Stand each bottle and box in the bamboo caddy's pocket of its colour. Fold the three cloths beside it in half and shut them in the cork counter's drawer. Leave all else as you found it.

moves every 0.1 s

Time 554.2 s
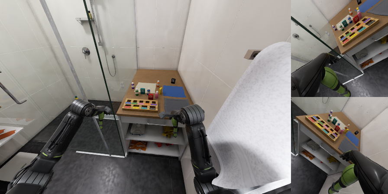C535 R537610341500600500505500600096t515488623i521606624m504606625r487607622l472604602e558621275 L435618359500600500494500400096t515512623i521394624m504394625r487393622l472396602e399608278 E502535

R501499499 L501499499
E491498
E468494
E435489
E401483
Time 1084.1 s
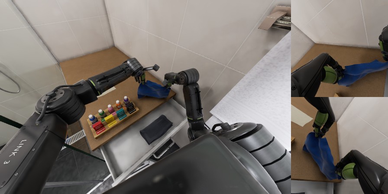C550 R534611369498599516472484595000t515542625i522552626m503549625r487547621l472549609e563621290 L496609377511599505496505400000t515462625i521449626m505449626r487453622l472451609e437558293 E475550

hold
L499499498
hold
hold
hold
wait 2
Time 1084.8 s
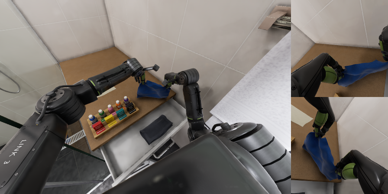C550 R534611369498599516472484595000t515542625i522552626m503549625r487547621l472549609e563621290 L496609377511599505496505400000t515462625i521449626m505449626r487453622l472451609e437558293 E475550

R499498498 B495501499
B483504495
B468508491
B456511487
B449513486
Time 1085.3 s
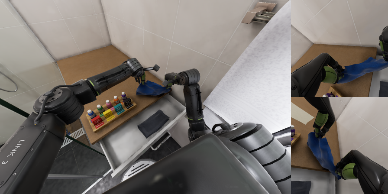C550 R534610367498599516472484595000t515542625i522552626m503549625r487547621l472549609e562621291 L497609376511599505496505400000t515462625i521449626m505449626r487453622l472451609e435558294 E475550

B449513486
B457511488
B469508491
B485504495
B492502505
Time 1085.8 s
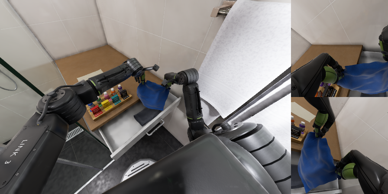C549 R534610370498599517472483595000t515542625i522552626m503549625r487547621l472549609e562621293 L496608379511599506496506400000t515462625i521449626m505449626r487453622l472451609e437559296 E475550

B483502520
B467503535
B455504544
B452505546
B458505540
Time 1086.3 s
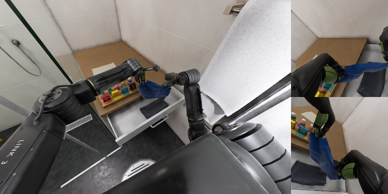C549 R534609368498599517472483595000t515542625i522552626m503549625r487547621l472549609e563621292 L496607377511599506496506400000t515462625i521449626m505449626r487453622l472451609e436558298 E475550

B472504528
B489501511
hold
hold
hold
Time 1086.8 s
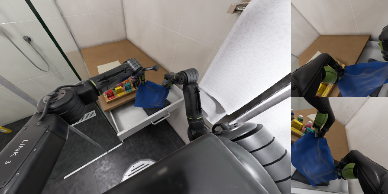C550 R534611369498599515472485595000t515542625i522552626m503549625r487547621l472549609e563621289 L496610377511599504496505400000t515462625i521449626m505449626r487453622l472451609e438558292 E475550

hold
hold
hold
hold
hold
